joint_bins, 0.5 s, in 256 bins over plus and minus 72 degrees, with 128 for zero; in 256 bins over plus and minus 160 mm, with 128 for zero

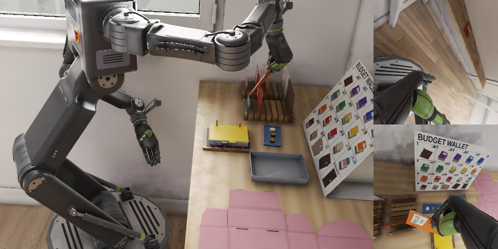R joints 92 53 -82 95 -101 97 -73, 515 -277 1014, -7 44 -89, 41 -81 -43, 0, tips 15 41 124, 16 53 126, 6 45 63, -10 42 56, -22 42 50. L joints -19 8 -19 80 67 -59 32, 175 -23 607, -40 -91 -8, -52 16 84, 96, tips 15 12 123, 21 -106 124, 4 -106 125, -13 -107 122, -28 -104 102. Torso joints 413. Base. Camera -338 -1427 1616, 37 78 -51, 91 -41 3

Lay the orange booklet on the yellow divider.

124 152 131 141 150 125 148 0 128 128 128 128 128 128 128 128 128 128 128 128 128 128 128 127 129 128 131 127 127 130 255 128 128 128 128 128 128 128 128 128 128 128 128 128 128 128 123 128 128 128
